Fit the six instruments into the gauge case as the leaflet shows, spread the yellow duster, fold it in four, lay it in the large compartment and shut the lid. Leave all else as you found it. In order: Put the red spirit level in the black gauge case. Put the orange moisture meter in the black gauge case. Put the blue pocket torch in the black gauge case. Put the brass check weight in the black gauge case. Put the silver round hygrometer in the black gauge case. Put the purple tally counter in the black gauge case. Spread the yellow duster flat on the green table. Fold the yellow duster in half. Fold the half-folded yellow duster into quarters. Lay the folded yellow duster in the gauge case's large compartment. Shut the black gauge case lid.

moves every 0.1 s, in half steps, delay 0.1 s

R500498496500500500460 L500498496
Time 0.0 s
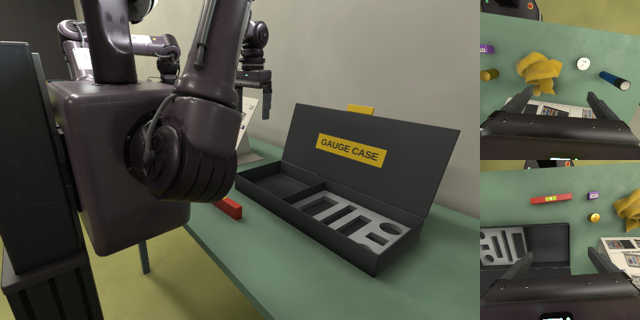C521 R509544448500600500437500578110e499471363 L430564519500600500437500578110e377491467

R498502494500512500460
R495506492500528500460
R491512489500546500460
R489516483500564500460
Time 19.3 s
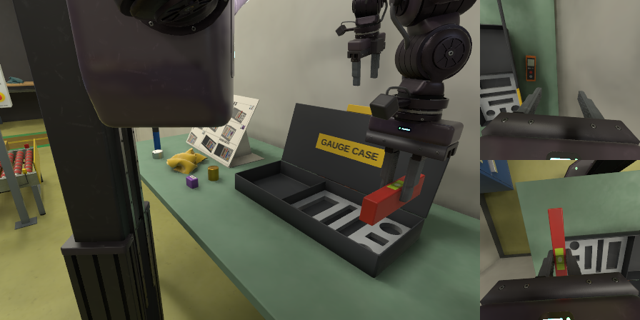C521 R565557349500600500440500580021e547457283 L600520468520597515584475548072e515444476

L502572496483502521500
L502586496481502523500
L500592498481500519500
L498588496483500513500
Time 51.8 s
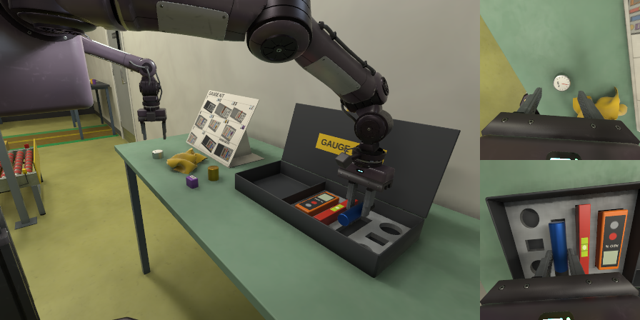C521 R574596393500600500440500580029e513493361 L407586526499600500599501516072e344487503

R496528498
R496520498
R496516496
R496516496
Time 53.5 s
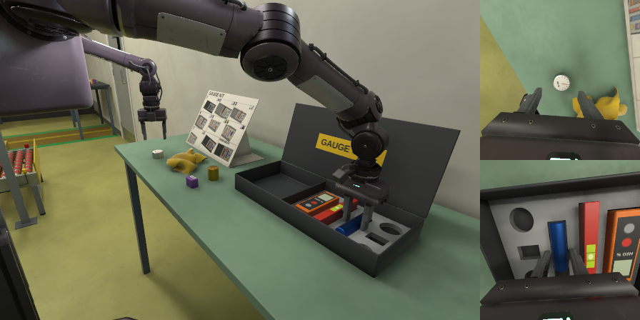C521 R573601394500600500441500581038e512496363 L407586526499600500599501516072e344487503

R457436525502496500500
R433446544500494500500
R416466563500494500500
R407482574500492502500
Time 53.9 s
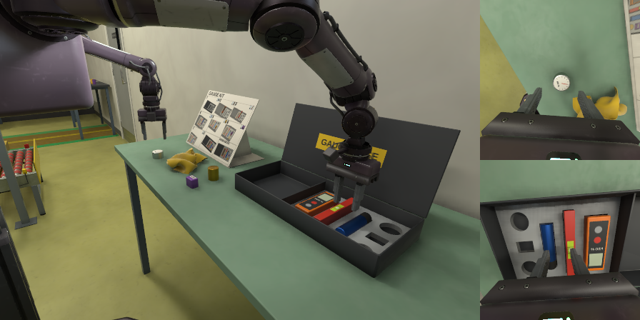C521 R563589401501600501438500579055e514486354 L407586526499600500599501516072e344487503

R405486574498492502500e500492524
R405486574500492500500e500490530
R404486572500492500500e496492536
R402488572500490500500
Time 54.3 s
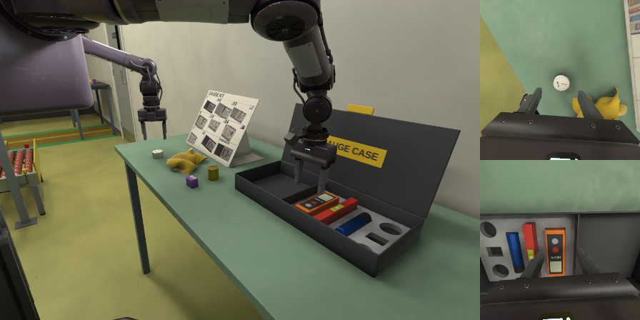C521 R543586418501600500434500575064e514483358 L407586527499600500599501516072e344487503

R404488572500490500500
R407486574500492502500
R407486574500492502500e484502565
R406486572500492500500e481496571
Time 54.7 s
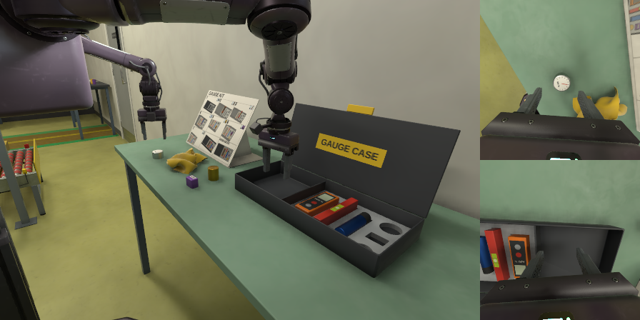C521 R522584434500600500429500570064e512484369 L407586527499600500599501516072e344487503

R404488572500492500500
R404488572500492500500
R406486572502492500500
R406486570502490502500e461502579
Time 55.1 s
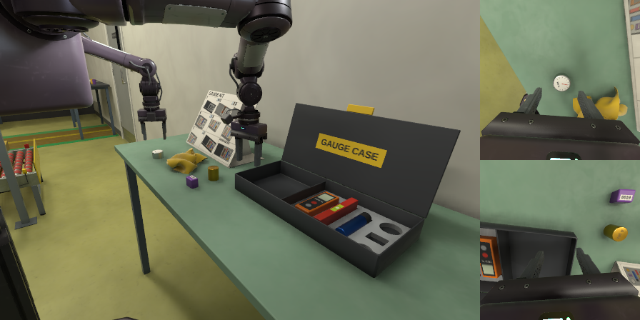C521 R502581451501600500425501566064e506484384 L407586527499600500599501516072e344486503

R406486570500490502500e449498581
R412490570500492500500e443506582
R418500563500494500500e439510574
R439514544500494500500
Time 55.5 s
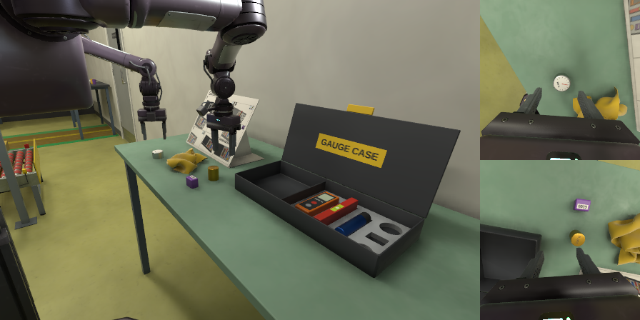C521 R482579467500600500420500561064e494485401 L407586527499600500599501516072e344487503

R471530520
R494530502
R502514496
R500502496502500500500
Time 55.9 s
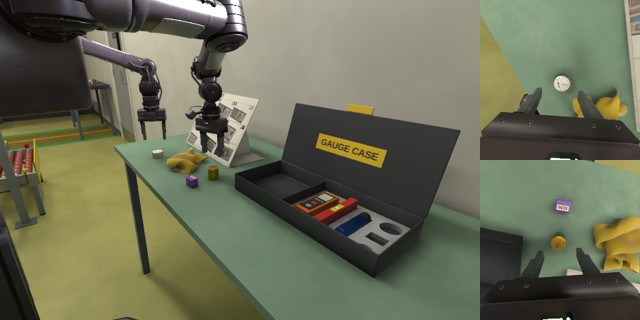C521 R476585472500600500419501559064e491488405 L407586527499600500599501516072e344487503

hold
hold
hold
R502498496
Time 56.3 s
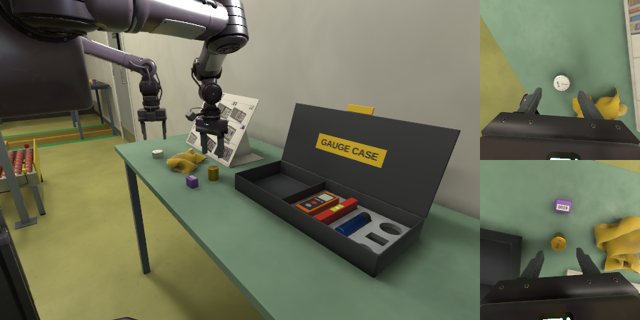C521 R475585472501600500419500559064e491488405 L407586527499600500599501516072e344487503

R504500494
hold
R502498496
hold
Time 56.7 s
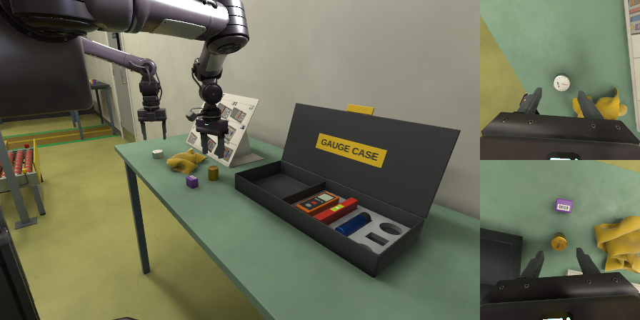C521 R476585472501600500419500559064e491488404 L407586527499600500599501516072e344487503

hold
R500520494
R499544490
R499560490
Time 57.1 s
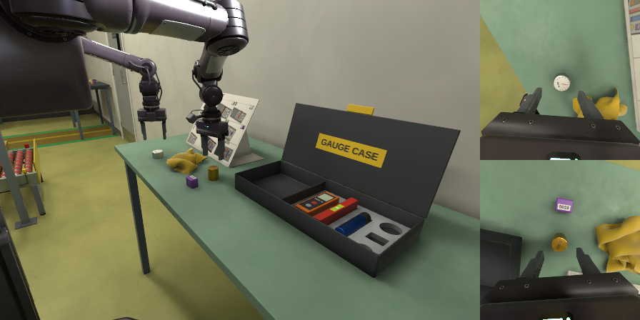C521 R476590471500600500419500559064e491491404 L407586527499600500599501516072e344487503

R502564494
R500554496
R500538496500500500460
R500520496500500500460
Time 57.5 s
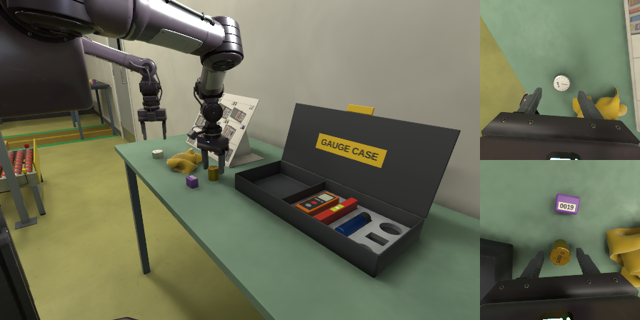C521 R476602471500600500419500559064e488498406 L407586527499600500599501516072e344487503

R498504496502500500460
hold
L500498496
R500498498500500502460
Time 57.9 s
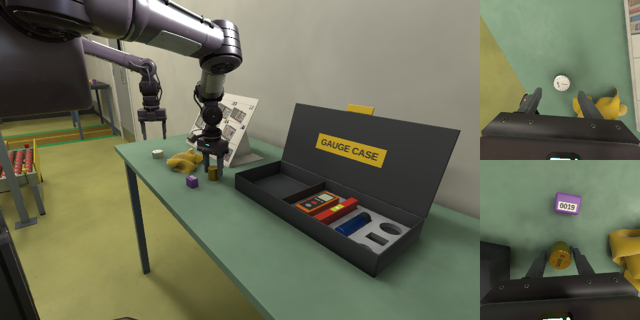C521 R476602471500600501419500559039e488498405 L407586527499600500599501516072e344487503

R500498498500500502461
R500498498500500500500
hold
hold
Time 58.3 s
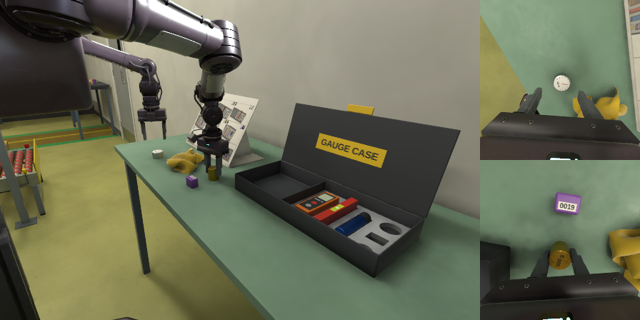C521 R476602471500600500419500559039e487498406 L407586527499600500599501516072e344487503

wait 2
R502476496e502482500
R507452490
R528436468500498500500
R546432441500496500500
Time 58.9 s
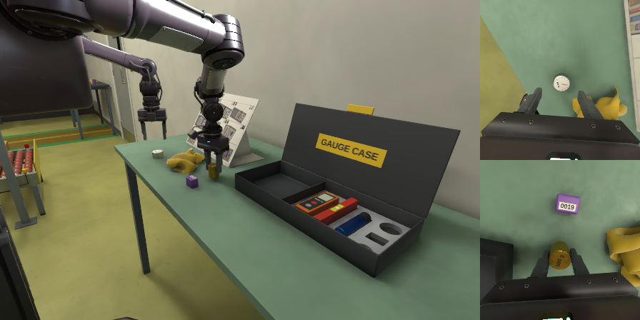C521 R477596470500600500419500559039e492493402 L407586527499600500599501516072e344487503

R563434426500494500500
R571442419500494500500e555458426 Le506502502
R575454417500494500500e549458423
R577464413500492500500
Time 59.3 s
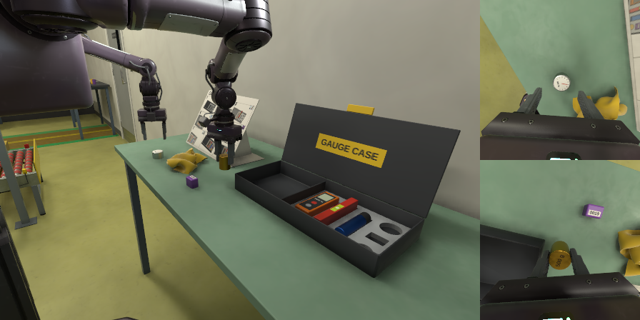C521 R492583454500600501417500555039e506483384 L407586526499600500599501516072e344487503

R576476411498492500500
R578486411500494500500
R580494409500494500500e521488419
R580496409500494500500e513490425
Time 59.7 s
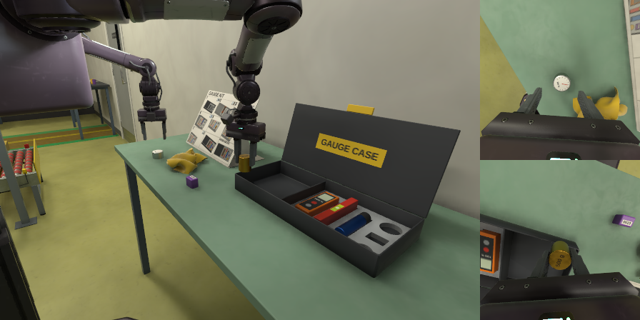C521 R509580435500600501414500551039e513480364 L407586527499600500599501516072e344487503

R578496411500494500500e509490427
R578496411500494500500
R578496411500494500500
R576496411500494500500
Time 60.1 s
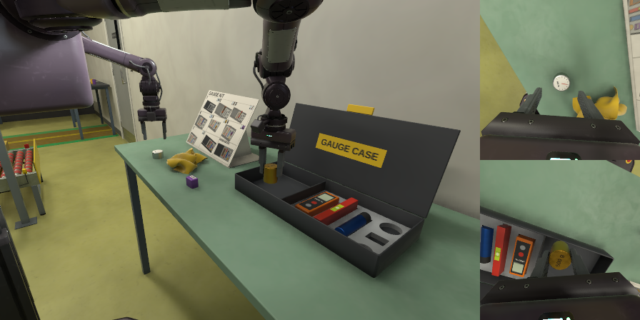C521 R526580416500600501411499546039e514479347 L407586526499600500599501516072e344487503

R579494413500496498500
R579496413500494498500e494496462
R578496411500494500500e494494466
R579494413500494500500e494500472
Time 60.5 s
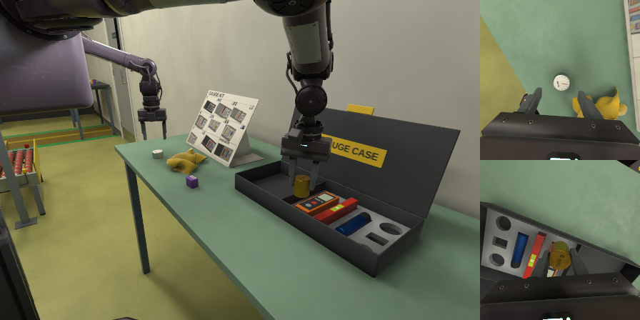C521 R544580396500600501409499542039e513478335 L407586526499600500599501516072e344487503

R576494411498494498500e497500480
R575496413498494498500e497514490
R571500419500494498500e498516500
R560508430
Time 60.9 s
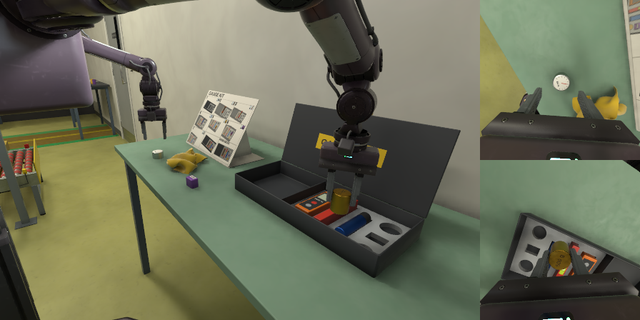C521 R561580377500600500407499538039e512480331 L407586526499600500599501516072e344487503

R537518458500498498500
R511532481
R500520498
hold
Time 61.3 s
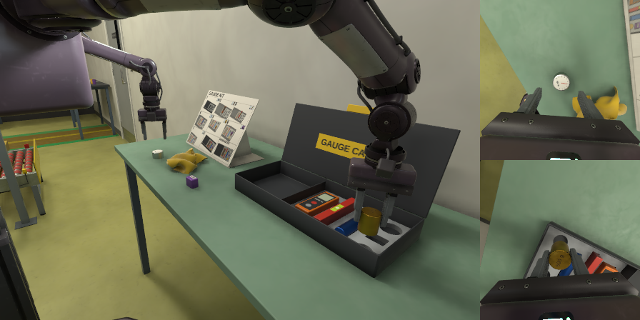C521 R569586369500600500407500536039e512483333 L408586526499600500599501516072e344487503

hold
hold
hold
hold
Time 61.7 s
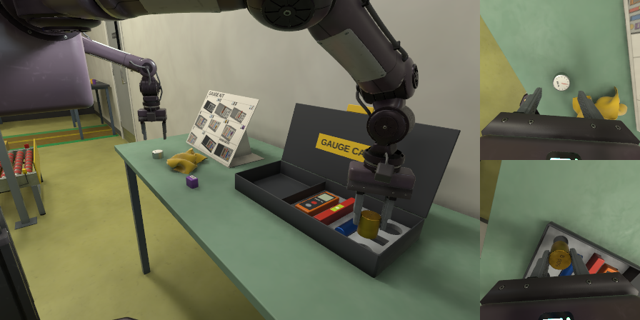C521 R569586369500600500407500537039e512483332 L407586526499600500599501516072e344487503

R496494502
R494494504
R494494502
hold
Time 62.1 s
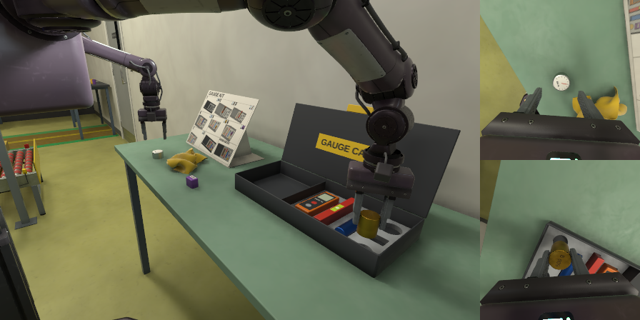C521 R568586370500600500407500537039e512483333 L407586526499600500599501516072e344487503

hold
R496516500
R496536502
R496542500
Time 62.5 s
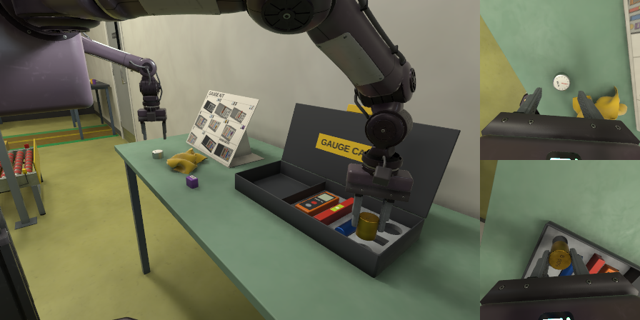C521 R568591370500600500407500537039e512485334 L407586526499600500599501516072e344487503

R496536502
R496526500
R496516500
R496512498
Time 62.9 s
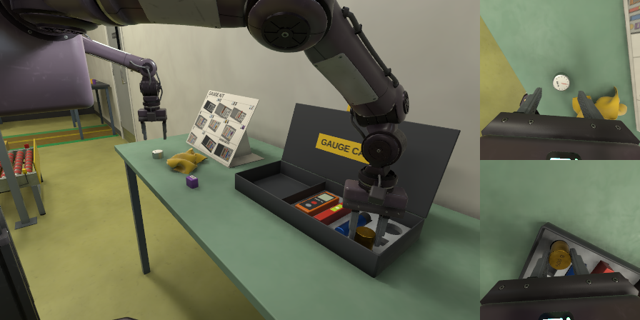C521 R568598370500600500407500536039e513489337 L408586526499600500599501516072e344487503

R496512498
R498506500
hold
hold
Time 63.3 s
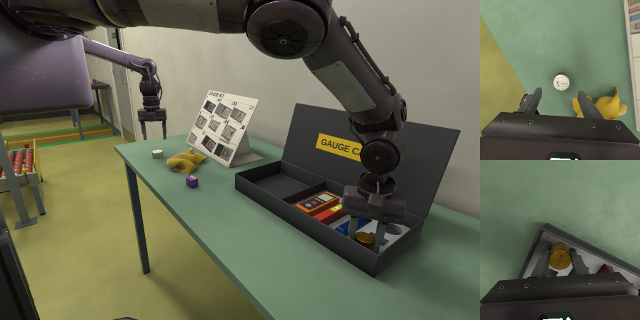C521 R569601370500600500407500537039e513490338 L407586526499600500599501516072e344487503

hold
hold
R496496498500500500510
R496498498500500500509
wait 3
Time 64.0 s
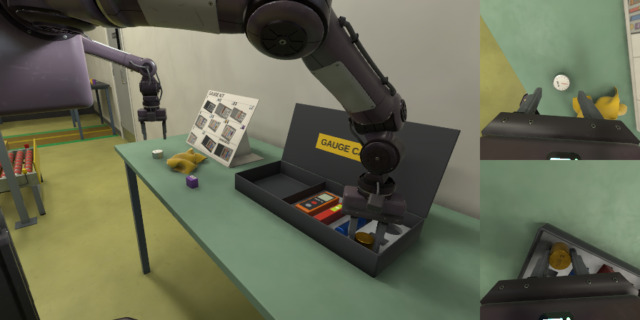C521 R568601370500600500407500537049e513490338 L407586526499600500599501516072e344487503

hold
R498494498
R498472498
R492450503502498500504
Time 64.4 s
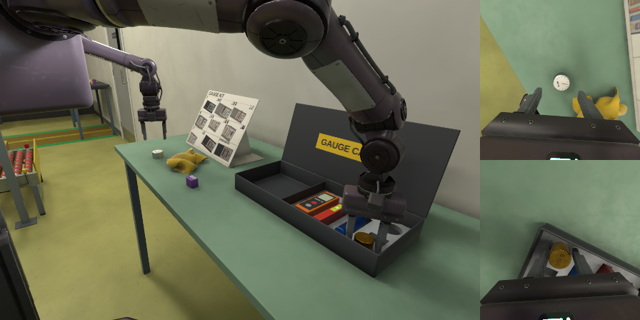C521 R568599370500600500407500536048e513489337 L407586526499600500599501516072e344487503

R469438520502492500500e500464476
R444440540500486500500e499462478
R421458557498480500500
R408480568498474500500
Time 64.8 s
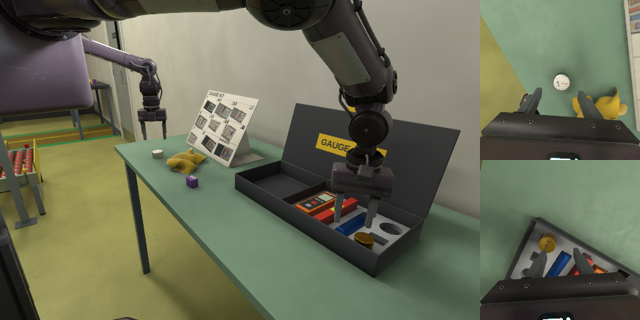C521 R558587378500600501404500527052e512482331 L407586526499600500599501516072e344487503

R404490572500472500500
R402492572500474502500
R402490572500474502500e508492532
R402490572500474500500e509492544
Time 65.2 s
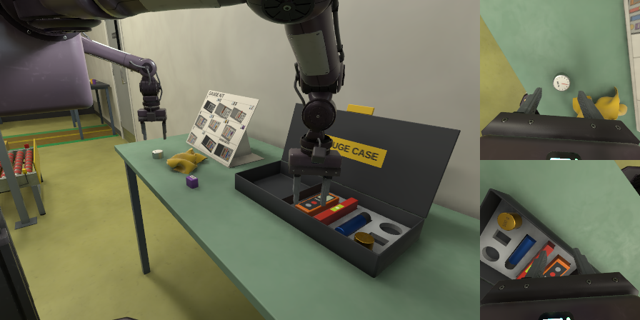C521 R537585395500600500400500507052e512481333 L407586526499600500599501516072e344487503

R402490572500474500500e509494552
R402490572500474502500e510496556
R402490572502472500500e506496566
R404490572500472500500e505498574
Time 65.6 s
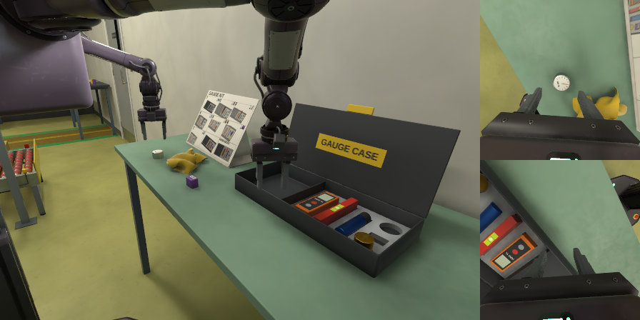C521 R516583411500600501401500486052e514479345 L407586526499600500599501516072e344487503

R404490572500474500500e501498580
R402490572500474502500e496500586
R402490570500474502500e488502593
R404490570500474500500e482502595
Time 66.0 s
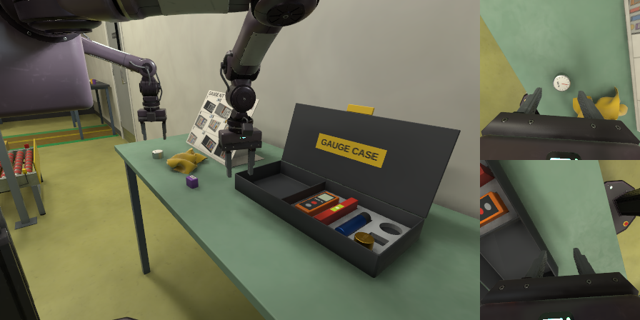C521 R495581427500600500406500467052e513479363 L407586526499600500599501516072e344487503

R404490572500472500500e474498600
R404490570500472500500
R404490570502474500500
R406492568502474500500
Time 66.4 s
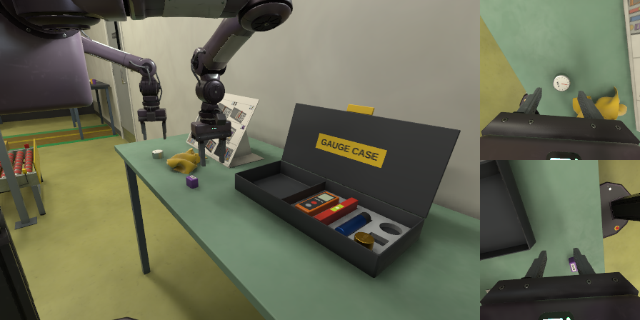C521 R474580443500600500415500448052e506479384 L407586527499600500599500516072e344487503

R412498566500476500500
R425508555500480500500e445508576
R454524533502488502500e465510546
R483534511502494500500e481520523
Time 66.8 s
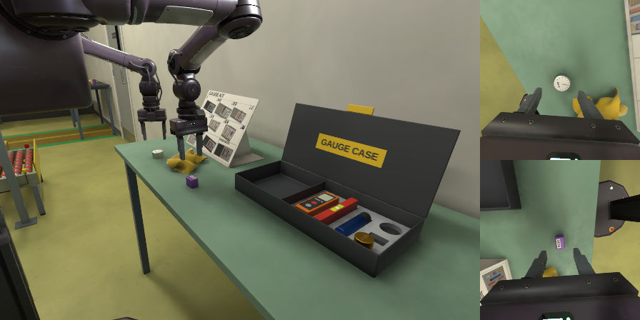C521 R458582456500600500423500436052e496481400 L407586527499600500599501516072e344487503

R500524498
hold
hold
hold
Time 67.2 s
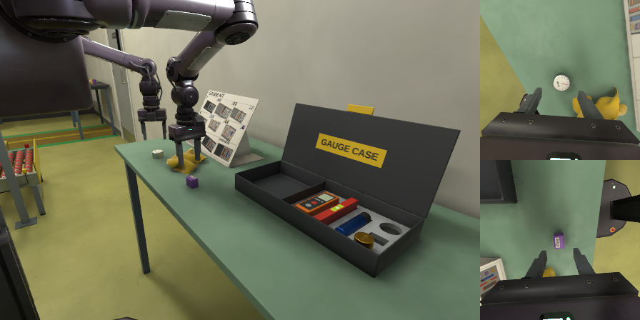C521 R458585456500600500424501435052e495483400 L407586526499600500599501516072e344487503

hold
hold
R502500496
R504500494
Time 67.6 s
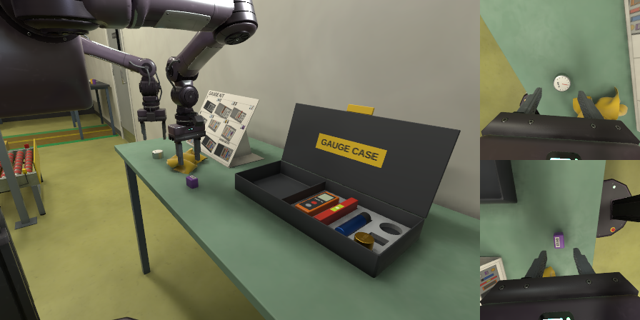C521 R458585456500600500424501435052e495483400 L407586527499600500599501516072e344487503

hold
hold
hold
R500522498500502502500 L502520498
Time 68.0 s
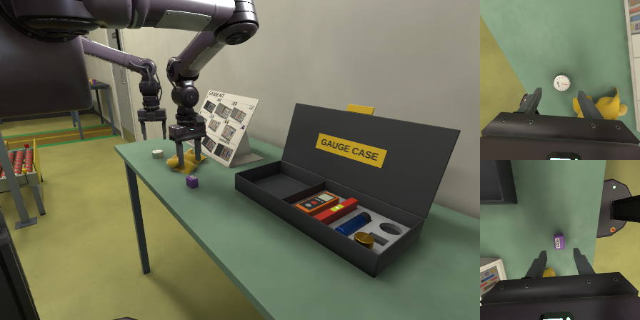C521 R458585456500600500424501435052e495483400 L407586526499600500599501516072e344487503

R504546498 L506542498500500498500
R504562498500502500500 L506558498
R504566498 L504562500e530520502
R500556496 L500554498
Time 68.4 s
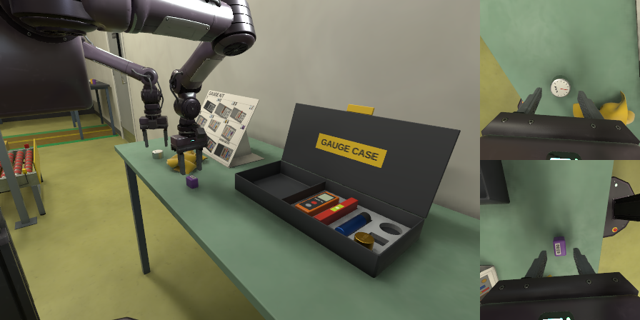C521 R459598456500600500423500436052e493491402 L408598527500600500599500516072e348492503

R500538496500500500460 L498536498502500500460
R500520496500500500460 L498516496502500500460
R500504496502500500460 L500502496500500498460
hold
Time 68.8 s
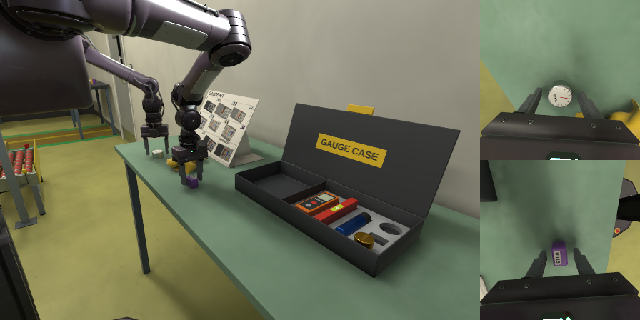C521 R459603456500600500423500436041e492494402 L408603527501600500599499516059e349494503

R500498498500500500460 L500498498500500500460
L500498498502500502460
L500498498502500500490
L500498498500500500490
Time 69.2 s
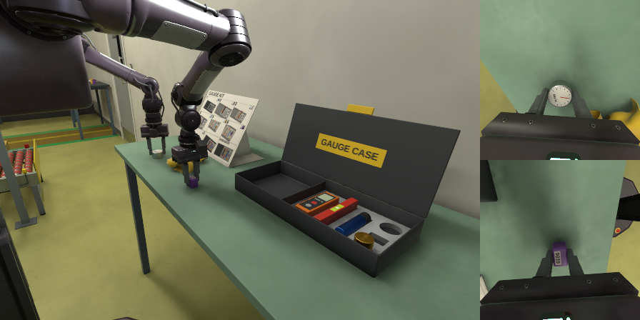C521 R459603456500600500423500436027e492494402 L408603527500600501599499516046e349494503

L500498498500500500490
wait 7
L500496496
hold
hold
hold
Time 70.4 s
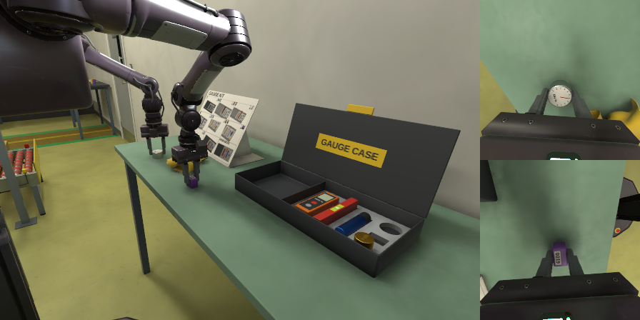C521 R459603456500600500423500436027e492494402 L408603527500600500599499516046e349494503

R502476496500498500500 L500474496500498500500
R502454498500490500500 L502448494500490500500
R506454502500466500500 L503430488500466500500
R510466503500442500500e497460508 L503428480500442500500
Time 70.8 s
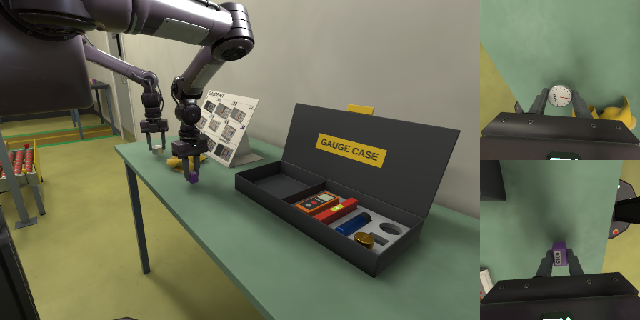C521 R460596456500600500431500428027e494489402 L409594526501600500596499527046e346490503

R514476505500432500500e493460510 L505434478500430500500
R514482505500428500500e491464511 L504446474498426500500
R514486507500428500500 L508456463498426500500
R516486507502428500500 L509464455498426500500e498492500
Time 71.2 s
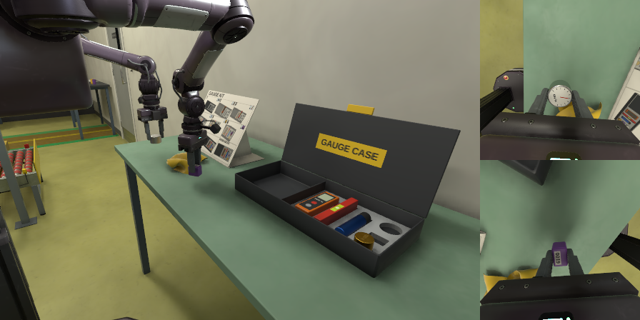C521 R463592458500600500478500402027e492481403 L410582520501600500568499574046e342489502

R516484505502428500500 L513472447500424500500
R514486503500428500500 L514480439500424500500
R512486505500428500500 L514486435498426500500e512494503
R514486507500428500500 L514486437498426500500e516482505
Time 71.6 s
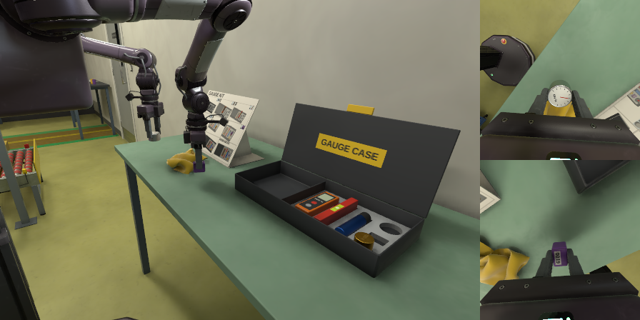C521 R466589460500600500532500405027e490475405 L412578508501600500517500598046e342487502

R514486507500428500500e494488504 L514484439500424500500e523478509
R514486507502428500500e502500498 L512484439500424500500e524480504
R516486505502428500500e502498498 L514484437498424500500e526478504
R516484505500428500500e498494500 L514484437498426500500e530482506
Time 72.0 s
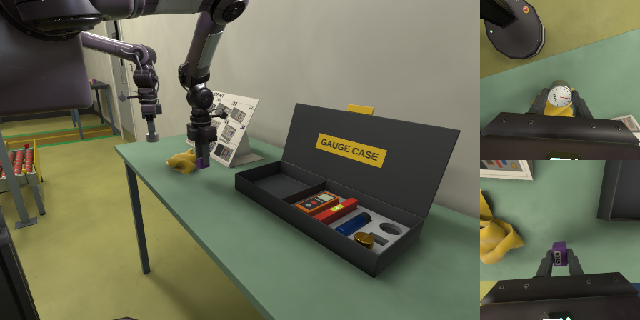C521 R469587462500600500577500436027e490472404 L415575495500600500461500592046e346482503

R514484505500426500500e498498502 L514486439500428500500e528492502
R512486505500426500500e502504500 L512490441500432500500e528494502
R514488505500428500500e498500502 L509494451498444500500e528490502
R514488505500428500500e498498502 L506496468500460500500e518492501
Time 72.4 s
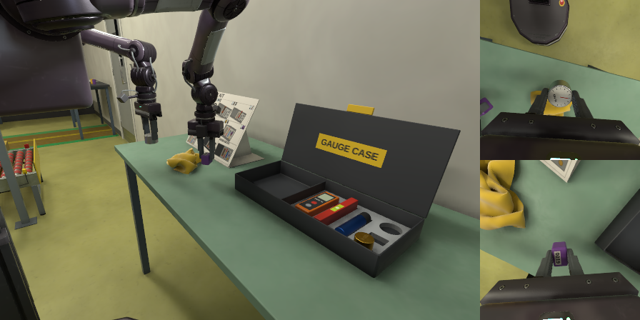C521 R472584463500600500599500487027e490471404 L418573483500600500422500563046e352480504

R514484507502428500500e496494502 L505496482500480500500
R514486505500428500500e496496502 L501498492500494500500
R514486505500426500500e496496502
R514484507500426500500e498500502
